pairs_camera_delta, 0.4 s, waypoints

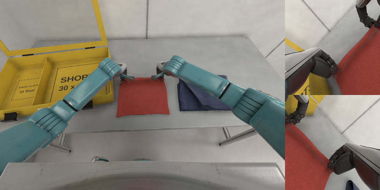R 97 -100 719, 0 50 86, -16 -85 50, 0, tips 17 43 121, 20 58 125, 5 53 123. L -105 -91 715, 0 50 86, -7 86 -50, 0, tips 19 -44 122, 22 -58 125, 4 -51 123. Base. Head 0 58. Camera 602, 0 -53 -85

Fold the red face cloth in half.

R: position x=+2 y=+8 z=-41 rotation rx=+6.1 ry=-0.7 rz=+0.5 thumb thumb_x=+2 thumb_y=+24 thumb_z=-13 index index_x=+0 index_y=-22 index_z=-10 middle middle_x=+0 middle_y=-7 middle_z=-3 | L: position x=+3 y=+8 z=-42 rotation rx=+6.3 ry=+0.5 rz=-0.4 thumb thumb_x=+1 thumb_y=-26 thumb_z=-14 index index_x=-2 index_y=+23 index_z=-11 middle middle_x=+1 middle_y=+7 middle_z=-3 | base forward=+0 left=+0 turn_left=+0.0
